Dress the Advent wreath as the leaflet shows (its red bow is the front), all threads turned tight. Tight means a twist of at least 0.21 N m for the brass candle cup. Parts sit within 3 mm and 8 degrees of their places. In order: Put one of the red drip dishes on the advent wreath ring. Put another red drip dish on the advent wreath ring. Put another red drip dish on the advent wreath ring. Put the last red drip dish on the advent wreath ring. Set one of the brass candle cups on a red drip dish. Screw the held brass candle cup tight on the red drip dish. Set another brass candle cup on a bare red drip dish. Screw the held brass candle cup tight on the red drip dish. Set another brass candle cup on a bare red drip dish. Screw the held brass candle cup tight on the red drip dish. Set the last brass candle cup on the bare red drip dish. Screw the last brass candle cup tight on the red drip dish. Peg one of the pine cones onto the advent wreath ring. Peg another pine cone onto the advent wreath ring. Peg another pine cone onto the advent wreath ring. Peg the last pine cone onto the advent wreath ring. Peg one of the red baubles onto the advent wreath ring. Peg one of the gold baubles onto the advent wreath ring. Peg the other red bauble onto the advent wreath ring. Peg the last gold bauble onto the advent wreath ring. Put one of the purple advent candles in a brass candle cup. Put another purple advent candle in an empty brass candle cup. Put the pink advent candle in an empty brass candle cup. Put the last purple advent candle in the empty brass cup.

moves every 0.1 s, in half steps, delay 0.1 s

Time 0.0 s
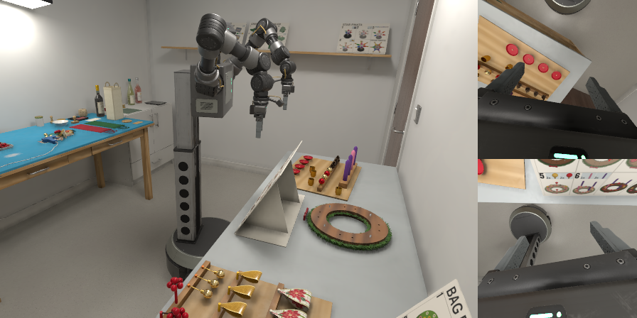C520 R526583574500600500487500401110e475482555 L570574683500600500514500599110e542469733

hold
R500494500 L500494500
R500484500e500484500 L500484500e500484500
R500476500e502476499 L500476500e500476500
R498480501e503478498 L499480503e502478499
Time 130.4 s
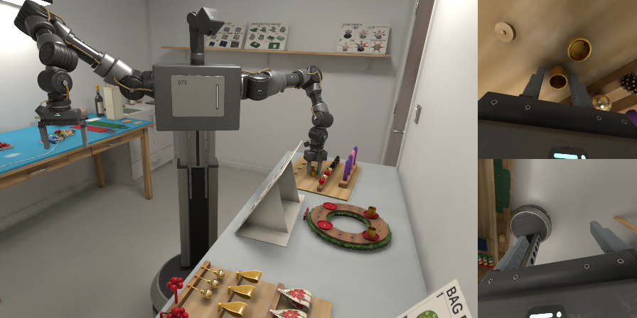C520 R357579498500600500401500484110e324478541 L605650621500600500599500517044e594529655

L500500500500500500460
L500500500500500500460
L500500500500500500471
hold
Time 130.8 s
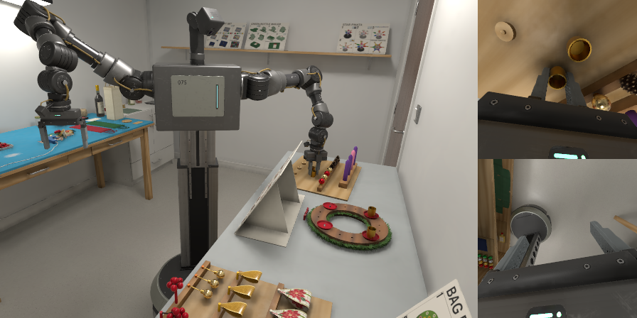C520 R357579498500600500401500484110e324478541 L605650621500600500598500518028e594529655

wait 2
L498466494500498500500
L500432483500496500500
L498416457500494500500
L496422428500492500500
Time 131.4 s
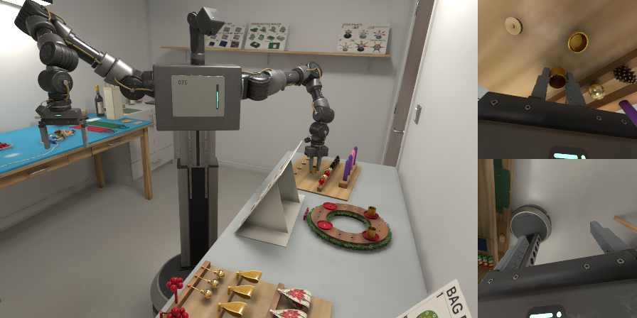C520 R358579498500600500401500484110e325478541 L605641619500600500598500520028e593524655

L496442404501490502500e534484452
L500462388501490502500e548506437
L500482383500490500500e556522424
L499490381500490500500e557532413
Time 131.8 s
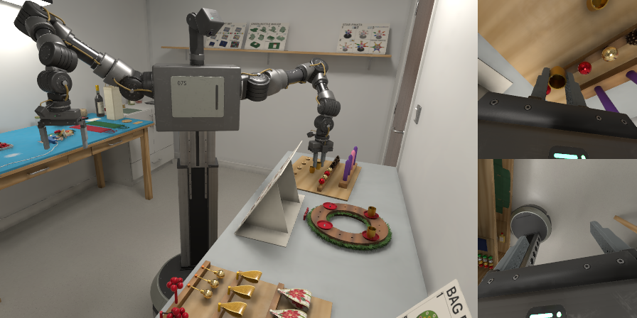C520 R357579498500600500401500484110e325479541 L605630600500600500597500526028e599519647

L495496379500490500500
L494498380500490500500
L494500378500490500500
L495500382500492500500
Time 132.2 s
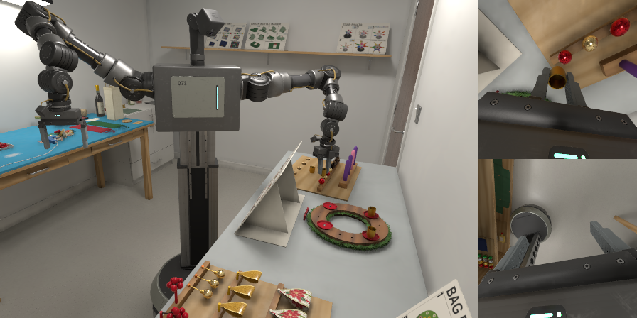C520 R357579498500600500401500484110e325479541 L604630575500600500594500533028e610526628

L492500382500492500500
L489500381500490500500
L486500381500490500500
L485498382499490498500
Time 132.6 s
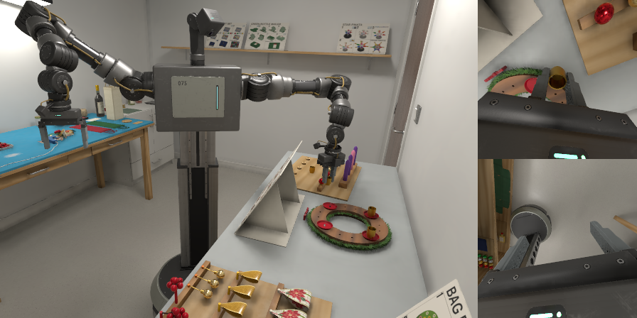C520 R357579498500600500401500484110e325479541 L603630551499600501592500539028e617535607

L482498384499490498500e501530390
L479500384499490498500e494522388
L473500383500490500500
L468500387500492500500e480510385
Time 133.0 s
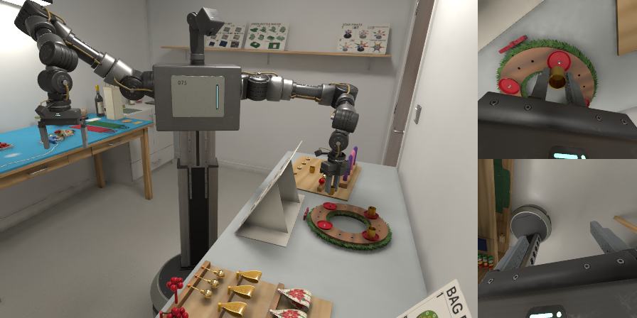C520 R357579498500600500401500484110e325478541 L599630527500600500589500545028e617541584

L460500388500492500500e472498381
L456500391499490498500e467484388
L453510396499490498500e459494391
L454524404499490498500e455512402
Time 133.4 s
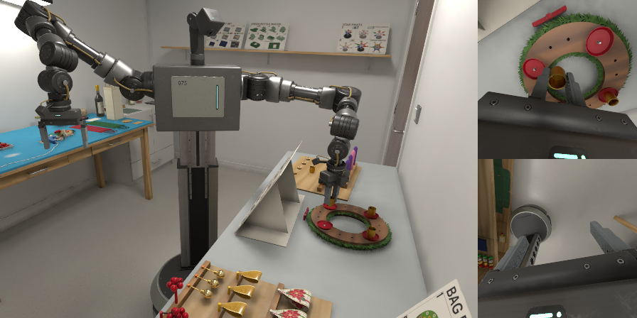C520 R357580498500600500401500484110e325479541 L591630505500600500586500552028e612542560

L466544438500492500500e464524435
L483556470500494500500
L499540496
hold
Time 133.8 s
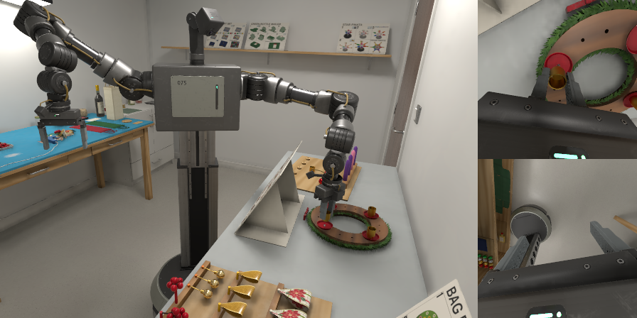C520 R357580497500600500401500484110e325478541 L585640493500600501583499556028e604546545

hold
L498498501
hold
hold
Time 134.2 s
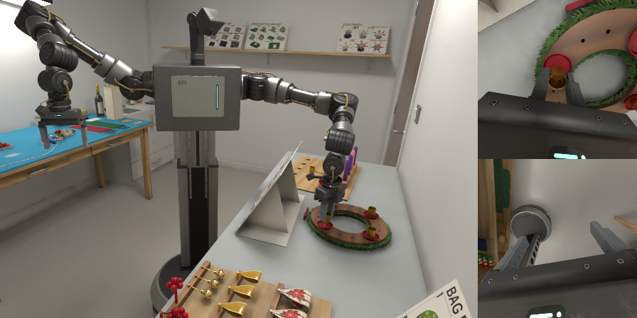C520 R357579498500600500401500484110e325478541 L585640494500600500583500556028e604547545

L498508501
L498514504
L498516504
L500512500
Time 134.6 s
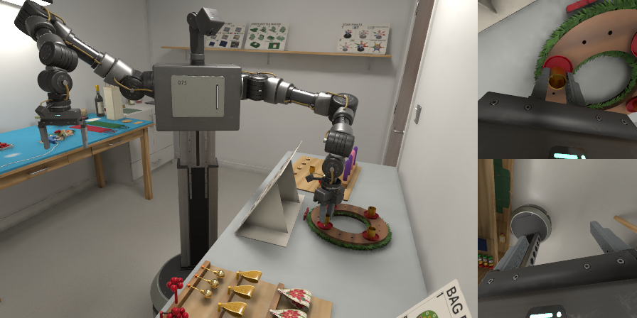C520 R357579498500600500401500484110e325478541 L585642494500600501583500556028e604547545

L500512500
L500510500
hold
hold
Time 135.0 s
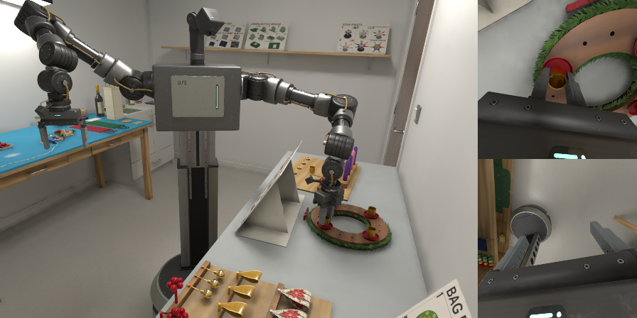C520 R357579498500600500401500484110e325478541 L585644494500600501583499556028e604549545

L499504498498542501500
L499504498498586501500
L499504498498610501500e500488497
L499504498498612501500
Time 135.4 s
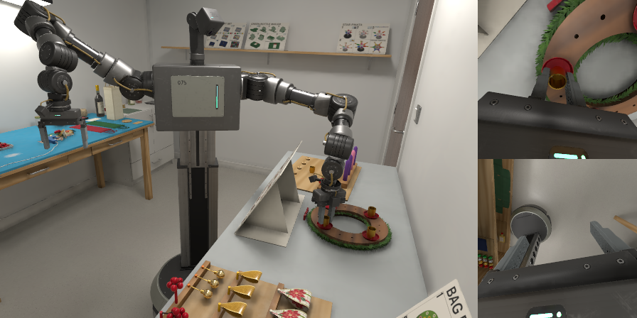C520 R357579498500600500401500484110e325478541 L585644494500600500598500522028e604548545

L499504498498612501500
L499504498500612500500e498484494
L499504498500614500500
L499504498498614501500
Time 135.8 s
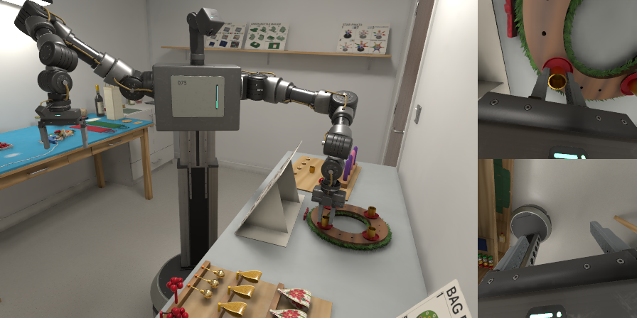C520 R357579498500600500401500484110e325478541 L585644494501600500585500447028e603545544

L499504498500614500500
L499504498500612500500e497486492
L499504498501612502500
L499504498500614500500
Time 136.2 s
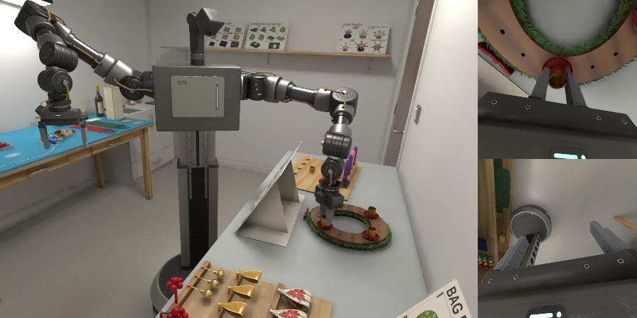C520 R357579498500600500401500484110e325479541 L585644494500600500523500403028e603542543

L499504498500614500500e496486491
L499504498501612502500
L499504498500612500500
L499504498500614500500
